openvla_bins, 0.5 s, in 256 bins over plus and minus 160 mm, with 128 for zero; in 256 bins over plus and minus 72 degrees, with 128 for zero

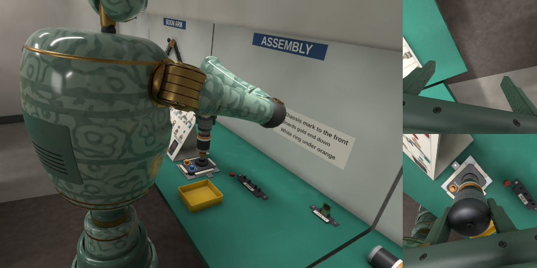R 16 -52 1020, -7 89 44, 100 7 3, 57. L -447 -168 1278, -8 89 44, -99 -11 5, 110. Base. Camera 623, 8 -90 -44

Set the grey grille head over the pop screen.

127 137 132 128 128 128 105 128 128 128 128 128 128 255 128 128 128
